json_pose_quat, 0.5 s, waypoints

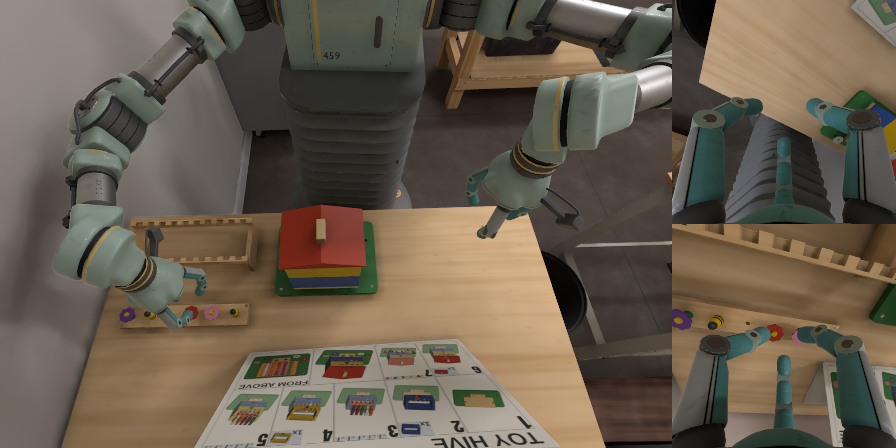R 597 -296 83, 1 6 -100, 24 97 6, 37, tips 0 -27 146, 23 13 146, -23 13 147. L 436 261 189, 0 1 -100, 92 -40 0, 57, tips 0 37 147, 31 -18 146, -32 -18 147. Base. Camera 734 23 705, -46 -6 -89, -7 100 -3
{"right": {"position": [0.597, -0.296, 0.083], "rotation": [0.002, 0.119, 0.992, 0.030], "gripper": 0.037, "thumb": [0.000, -0.027, 0.146], "index": [0.023, 0.013, 0.146], "middle": [-0.023, 0.013, 0.147]}, "left": {"position": [0.436, 0.261, 0.189], "rotation": [0.003, -0.837, -0.547, -0.001], "gripper": 0.057, "thumb": [0.000, 0.037, 0.147], "index": [0.031, -0.018, 0.146], "middle": [-0.032, -0.018, 0.147]}, "base": [0.000, 0.000, 0.000]}

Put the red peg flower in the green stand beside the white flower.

{"right": {"position": [0.613, -0.307, 0.056], "rotation": [0.006, 0.214, 0.976, 0.026], "index": [0.022, 0.012, 0.146]}, "left": {"rotation": [-0.001, -0.837, -0.547, -0.004], "gripper": 0.058, "index": [0.032, -0.018, 0.146]}, "base": [-0.001, 0.001, 0.000]}
